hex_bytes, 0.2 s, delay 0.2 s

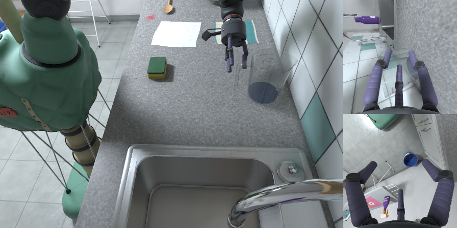R -524 338 182, 0 100 0, 100 0 -8, 102. L 169 522 625, -5 42 -90, -48 78 39, 45. Camera 618, -6 77 64, 100 8 0

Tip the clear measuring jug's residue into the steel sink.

8008008008008008000017F57F58ED7FC80F801A32
